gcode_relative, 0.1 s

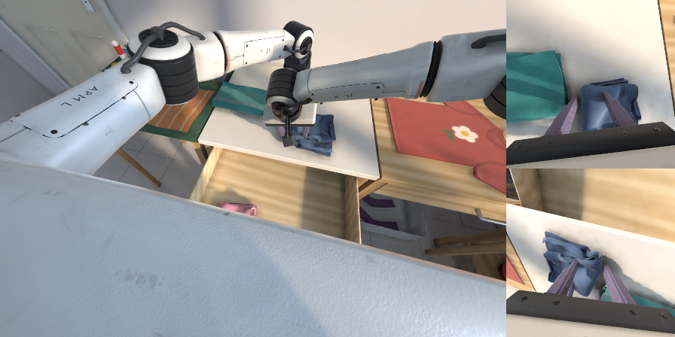R 549 -20 837, 43 -20 -88, 0 97 -23, 64. L 648 -25 836, 20 -22 -95, 0 -97 23, 65. Base. Head 14 60. Camera 134 17 1275, 48 12 -87, 25 -97 0

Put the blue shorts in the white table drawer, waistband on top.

T1 G91 G1 X0.6 Y-0.1 Z-2.8
T2 G91 G1 X0.0 Y-0.3 Z-3.0
